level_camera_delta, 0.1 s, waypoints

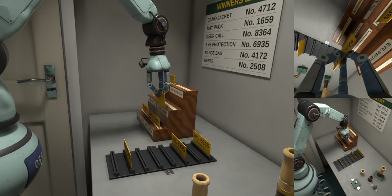R 55 176 754, 10 99 -1, 95 -9 28, 0, tips 0 -8 147, 7 4 146, -5 4 147. Base. Camera 364, 0 25 97, 100 -2 0

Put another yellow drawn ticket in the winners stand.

R536500542500500499501t500510495i489493493m511492492 B500500500
